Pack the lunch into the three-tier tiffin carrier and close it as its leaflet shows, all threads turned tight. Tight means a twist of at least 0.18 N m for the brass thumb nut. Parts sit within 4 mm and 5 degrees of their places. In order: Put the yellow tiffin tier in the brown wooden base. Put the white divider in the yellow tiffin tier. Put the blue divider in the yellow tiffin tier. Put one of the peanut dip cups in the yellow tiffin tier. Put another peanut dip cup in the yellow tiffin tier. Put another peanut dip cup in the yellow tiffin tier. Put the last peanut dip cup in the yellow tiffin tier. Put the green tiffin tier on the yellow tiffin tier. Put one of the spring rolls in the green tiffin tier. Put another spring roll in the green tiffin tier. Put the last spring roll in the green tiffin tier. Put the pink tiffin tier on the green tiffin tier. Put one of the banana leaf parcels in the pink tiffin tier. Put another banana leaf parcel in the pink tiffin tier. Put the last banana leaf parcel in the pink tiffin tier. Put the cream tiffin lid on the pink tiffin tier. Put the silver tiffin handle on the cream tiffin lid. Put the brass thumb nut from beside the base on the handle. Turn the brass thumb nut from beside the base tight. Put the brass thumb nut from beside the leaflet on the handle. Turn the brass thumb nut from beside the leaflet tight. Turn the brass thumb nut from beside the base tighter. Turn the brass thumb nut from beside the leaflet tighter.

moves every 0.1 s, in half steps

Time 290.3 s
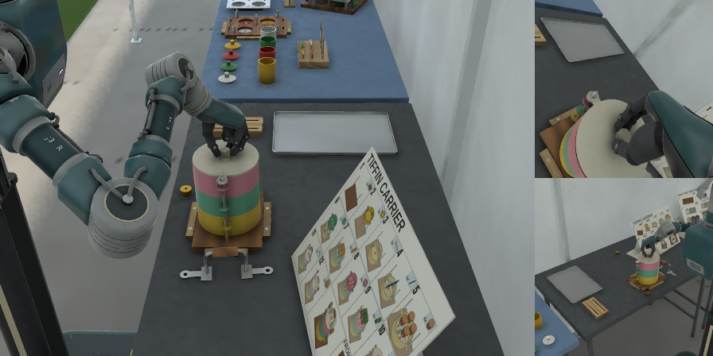C535 R476665519498600502591501542015t516530624i524557625m507563625r490543556l478542551e444638428

Rt500494500i500511500m500506500r500499504l500498503
Rt499494500m500506500
Rt499497500r500498507l501498506
Ri500503500l501500504
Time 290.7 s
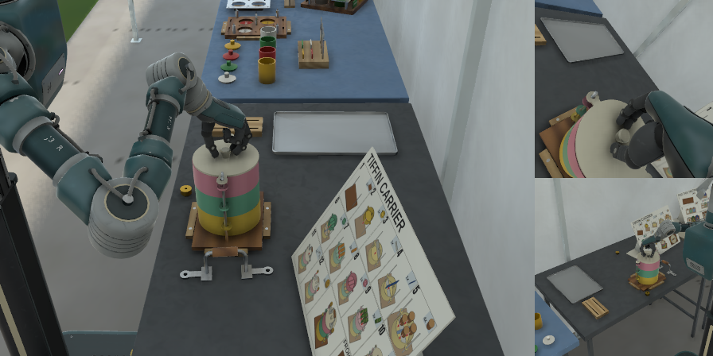C535 R476665519498600502591501542029t515524624i524568625m507568625r490541560l478540554e444638428

R497490503r500500504l501500503
R497474503m499501500r500500502l500500502
R498456501500498500500r500500502
R497444500500490500500l500500502
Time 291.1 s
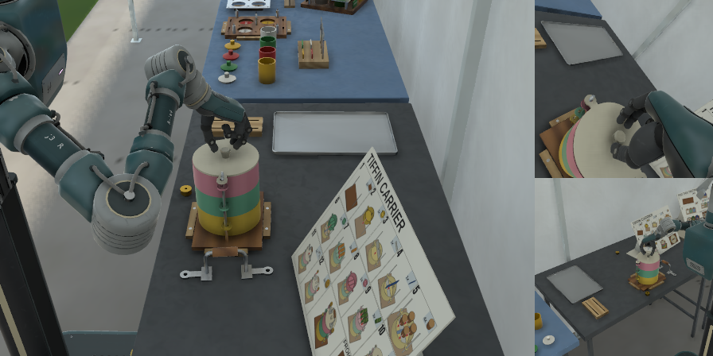C535 R476660519498600502591501542030t515524624i524569625m506569625r490541564l478540558e445636429

R499446483500480500500r500500502
R499464456500470500500r500499501
R500482432500466500500l501499501
R499492419500464500500
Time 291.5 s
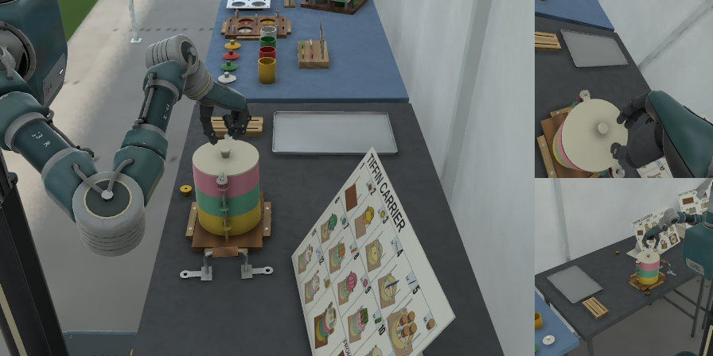C535 R476652510498600501581501559030t515524624i524569625m506570625r490540566l478540559e440630418

R501498418501462502500
R501500418501462502500
R501506423502462499500
R499516430502462499500
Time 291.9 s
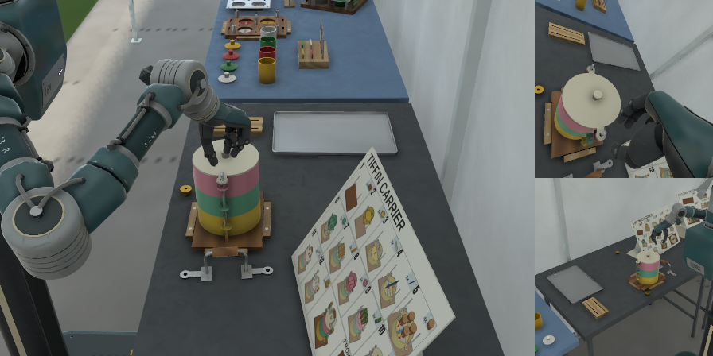C535 R476652492499600501561500579030t515524624i524569625m506570625r490540566l479539560e424624403

R499528440500464500500
R500538450500464500500
R499546462500462500500
R498554467500462500500
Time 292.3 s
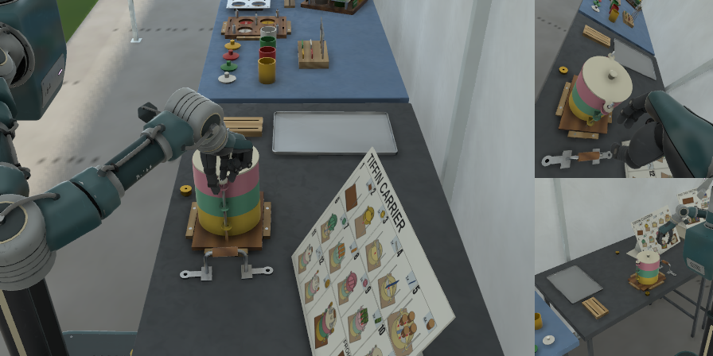C535 R477659481499600502538499593030t515524624i524569625m506570625r490540566l479539560e416623398

R498562476500462500500
R496570483500462500500
R497572490500462500500
R496574495500466500500e513524515
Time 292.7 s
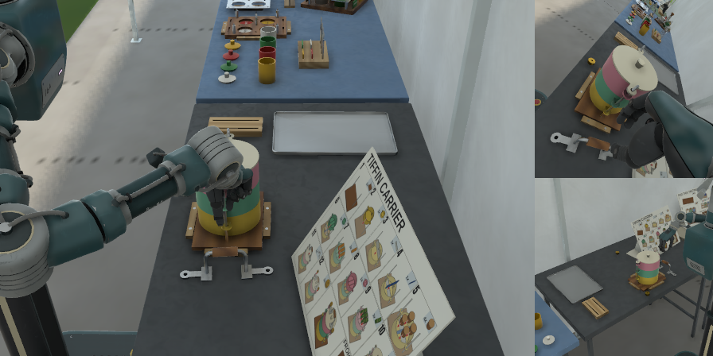C535 R477674476498600502511499599030t515524624i524569625m506570625r490540566l479539560e416628400

R497564500499472498500
R497546500499480498500
R496526501500486500500
R496510501
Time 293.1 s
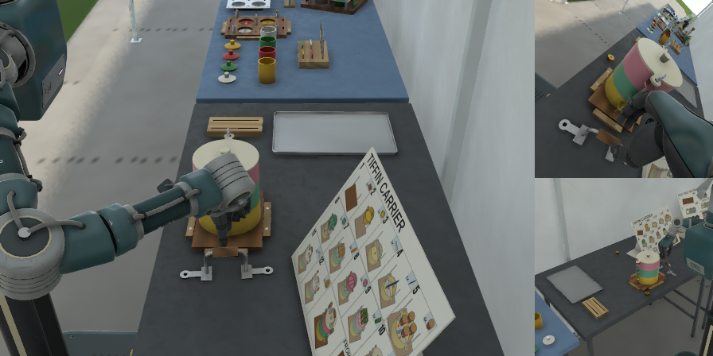C535 R477684476499600501495499600030t515524624i524569625m506570625r490540566l479539560e418632403

hold
R500500503
hold
hold
hold
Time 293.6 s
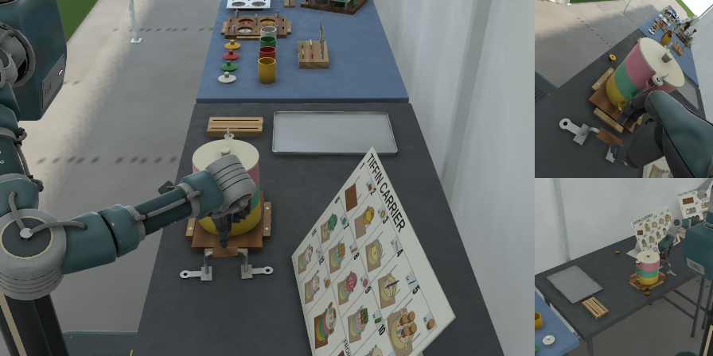C535 R477685476499600501494499600030t515524624i524569625m506570625r490540566l479539560e418632403

R497498503
R497500503t500498500i500503500m500502500
R498512501499500498500
R498526501500500497500
R497534503
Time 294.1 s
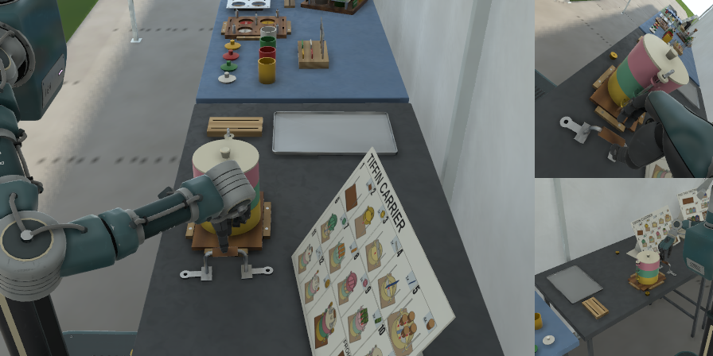C535 R477689476500600501494499600034t515523624i524571625m506571625r490540566l479539560e418633403

R498536501
R498534501
R498528501
R497516503
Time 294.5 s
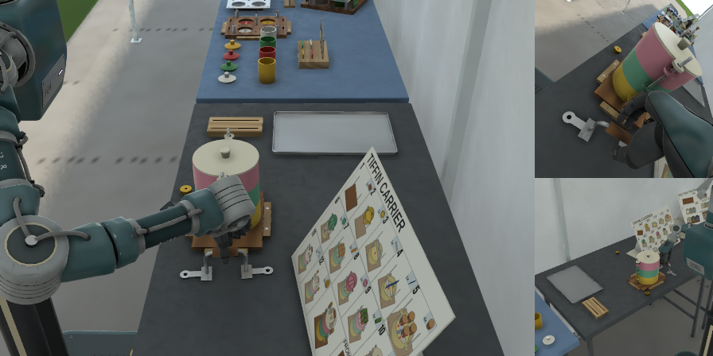C535 R477695476500600501494499600034t515523624i524572625m506572625r490540566l479539560e417636404

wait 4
R500498503
hold
R500498503
hold
hold
Rt500503500i500499500m500498500
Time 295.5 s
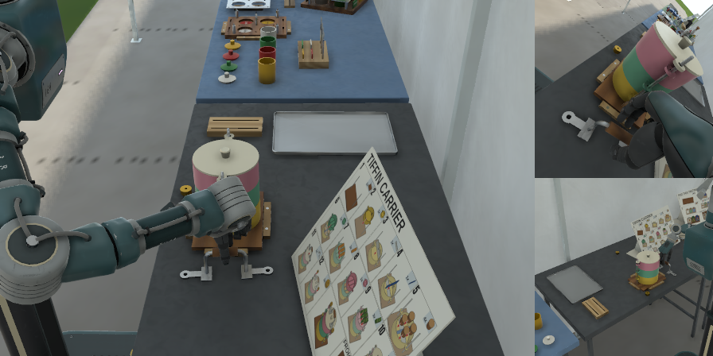C535 R477695476500600501494499600034t515523624i524572625m506572625r490540566l479539560e417636404

Rt500505500i500496500m500495500
Rt500505500
Rt500505500m500495500
Rt500504500i500497500m500495500
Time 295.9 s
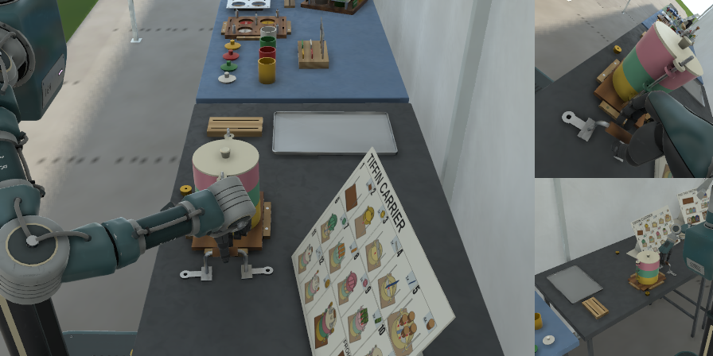C535 R477696476500600501494499600023t515528624i524568625m506566625r490540566l479539560e417636404

Rt500504500i500497500m500495500
Rt500504500i500497500m500495500
Rt500504500i500497500m501495500
Rt500502500i500497501m501500500
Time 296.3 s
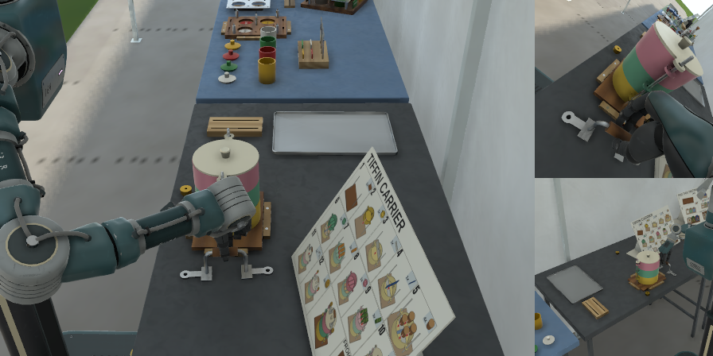C535 R477695476500600501494499600016t515531625i524564625m506562626r490540566l479539560e417636404

Rt500499500i500497501
Ri500496500
Ri500493500
Rt500504499i500497499m499498499
